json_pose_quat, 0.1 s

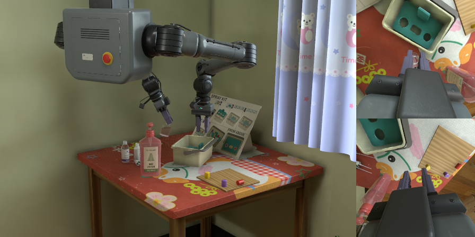R 440 -180 212, 0 0 -100, 15 -99 0, 29. L 522 47 207, 24 -38 -89, -88 -48 -3, 17. Base. Camera -1533 -1182 815, 84 48 -24, 50 -87 0
{"right": {"position": [0.440, -0.180, 0.212], "rotation": [0.001, 0.997, 0.076, 0.002], "gripper": 0.029}, "left": {"position": [0.522, 0.047, 0.207], "rotation": [0.103, 0.834, -0.501, 0.205], "gripper": 0.017}, "base": [0.000, 0.000, 0.000]}

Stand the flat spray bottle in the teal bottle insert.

{"left": {"position": [0.531, 0.032, 0.207], "rotation": [0.082, 0.867, -0.435, 0.230], "gripper": 0.000}}
